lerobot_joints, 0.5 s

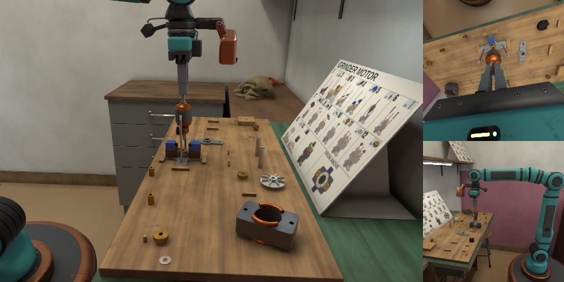R joints -20 -6 99 0 86 8, 569 181 207, 2 0 -100, -21 98 0, 8. Camera 807 -484 357, -22 90 -38, 97 25 2
{"j1.pos": -19.7, "j2.pos": -6.0, "j3.pos": 99.0, "j4.pos": -0.1, "j5.pos": 85.9, "j6.pos": 7.7, "grip.pos": 7}

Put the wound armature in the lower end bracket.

{"j1.pos": -19.7, "j2.pos": -6.0, "j3.pos": 101.2, "j4.pos": -0.1, "j5.pos": 83.8, "j6.pos": 7.7, "grip.pos": 0}
